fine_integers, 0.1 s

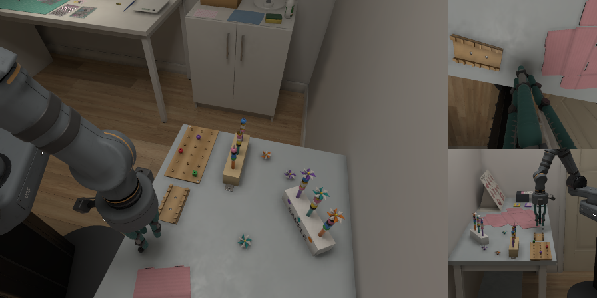R 404 -127 51, 0 0 -100, 58 -81 -1, 26. Base. Camera 536 -385 647, 12 63 -77, 99 -17 1
40422,-12716,5137,-29869,-9570,20,2574,0,0,0

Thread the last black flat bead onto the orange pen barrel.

38435,-14061,3737,-29857,-9552,73,2572,-3,-1,0
